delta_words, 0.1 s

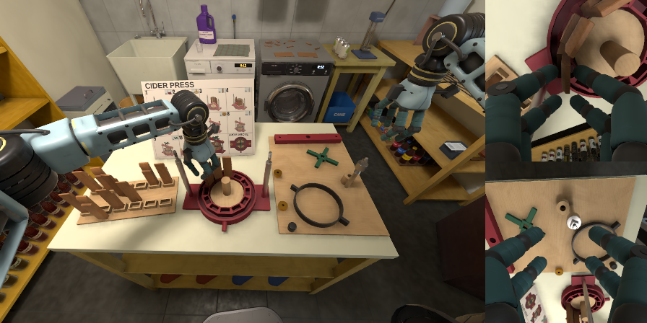R 396 322 412, -1 100 -1, -5 -1 -100, 45, tips 19 -30 131, 19 30 131, -19 30 131, -19 -30 131. L -123 453 374, -2 100 1, 86 2 -52, 14, tips 19 15 131, 19 -16 131, -19 -12 131, -19 12 130. Base. Head -6 48. Camera 1425, 0 74 67, 100 0 0

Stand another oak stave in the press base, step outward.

R close 1t500499500i500500500m500500500r500500500 L up 2 open 3t500503500i500498500m500495501r500505501 B500500500
